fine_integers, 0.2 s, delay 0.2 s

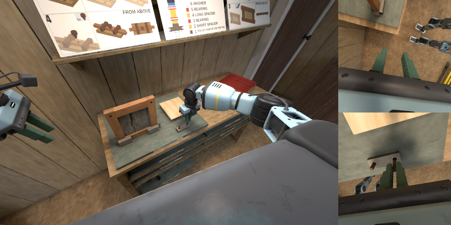R 534 -308 94, 1 0 -100, 15 -99 0, 9. L 415 228 365, 5 -23 -97, -98 -19 0, 34. Base. Head -20 45. Camera 98 -28 659, 67 -24 -71, -34 -94 0
53440,-30816,9420,31297,2420,160,856,41481,22837,36481,22913,-19010,2820,3376,0,0,0,-3485,7842

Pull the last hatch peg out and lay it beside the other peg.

53417,-30839,9007,31294,2414,188,0,41475,22842,36463,22911,-19006,2819,3376,-4,-20,-2,-3467,7837
